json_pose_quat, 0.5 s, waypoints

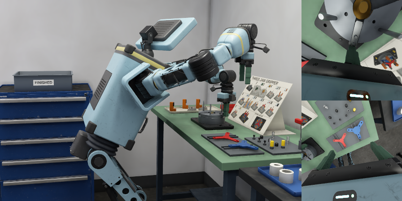R 462 -401 309, 1 0 -100, -27 -96 0, 110. L 553 -36 77, 0 0 -100, 87 48 0, 0. Base. Camera -327 -1887 487, 23 96 -17, 97 -24 1
{"right": {"position": [0.462, -0.401, 0.309], "rotation": [0.001, -0.991, 0.134, -0.003], "gripper": 0.110}, "left": {"position": [0.553, -0.036, 0.077], "rotation": [0.000, 0.508, 0.862, 0.000], "gripper": 0.000}, "base": [0.000, 0.000, 0.000]}

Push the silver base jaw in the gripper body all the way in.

{"left": {"position": [0.546, -0.023, 0.077], "rotation": [-0.001, 0.507, 0.862, 0.000]}}
